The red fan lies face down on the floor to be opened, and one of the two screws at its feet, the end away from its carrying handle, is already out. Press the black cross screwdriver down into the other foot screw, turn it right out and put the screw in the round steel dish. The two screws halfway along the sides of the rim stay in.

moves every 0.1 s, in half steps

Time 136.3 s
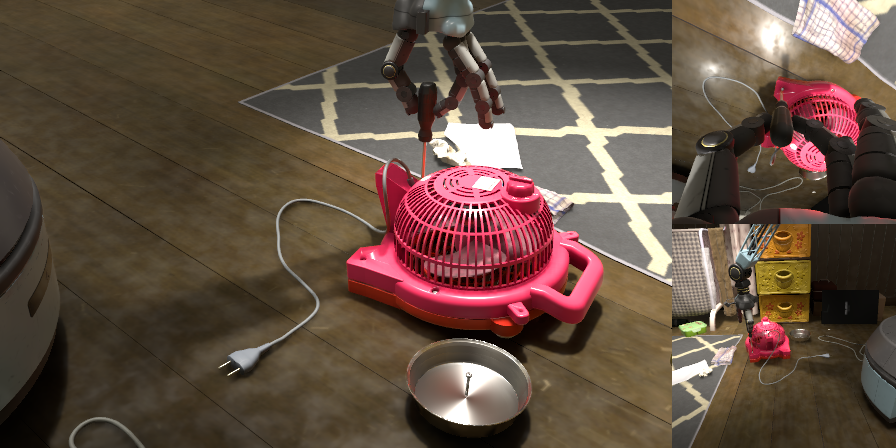C532 R536622527501600493589496455019t500474675i530600675m500517677r470594676e457472502

R495498495507598498500
R495500497505586497500
R497500497503578497500
R497500497502554499500e497498505
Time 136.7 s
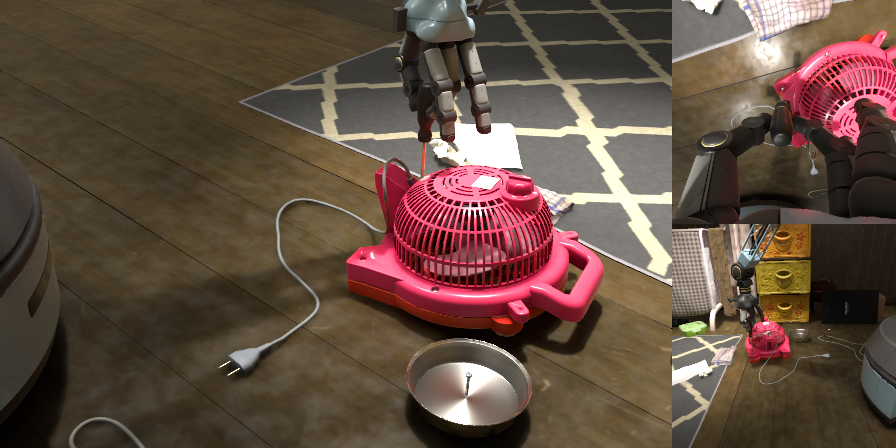C532 R535622526500600496543497410019t500474675i530600675m500517677r470594676e455472505

hold
R500498498500504500500
hold
hold
R503500503
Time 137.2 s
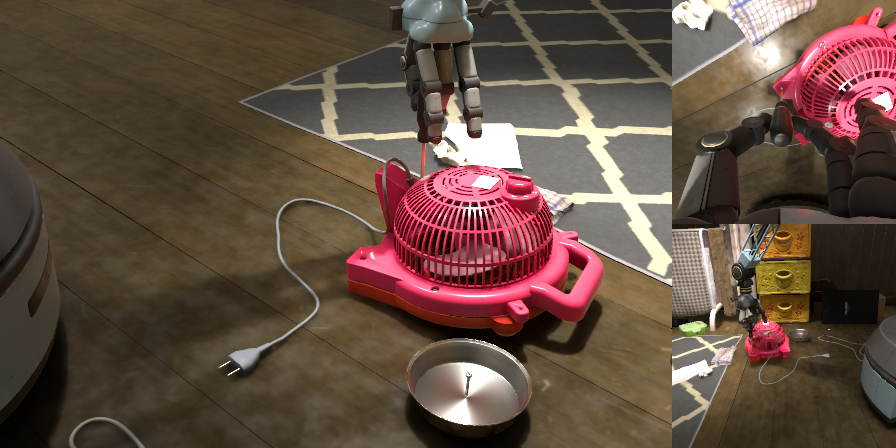C532 R535622526500600497533497406019t500474675i530600675m500517677r470594676e455472505

R507500504498500500500
R505502503
hold
R500504500
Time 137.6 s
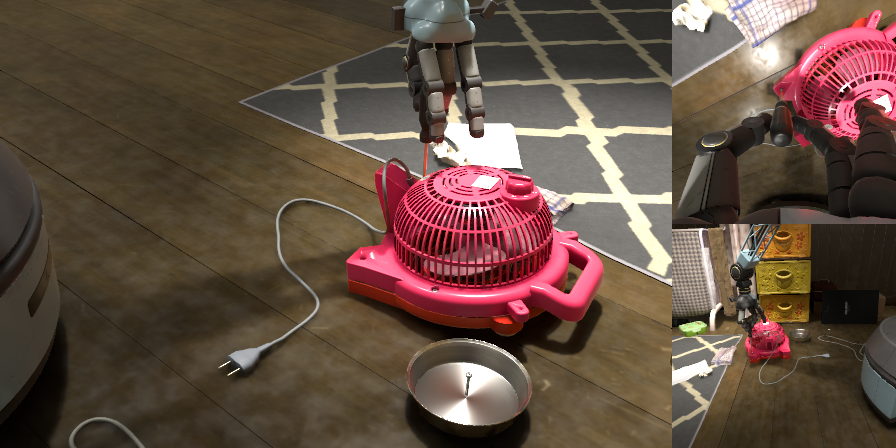C532 R536622527500600496533496406019t500474675i530600675m500517677r470594676e455474505

hold
R500506498
R500506498
R500510500
